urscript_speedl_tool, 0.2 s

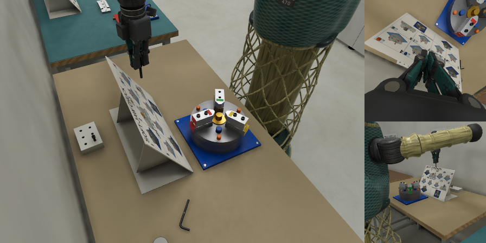R -125 491 658, -1 100 -1, 64 0 -77, 3. Base. Camera 832, 1 76 65, 100 -1 0

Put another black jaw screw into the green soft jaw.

speedl(in_tool([0.241, 0.151, 0.108, -0.02, -0.02, -1.30]), a=5)
rq_move(255)
set_base([0.000, 0.000, 0.00])
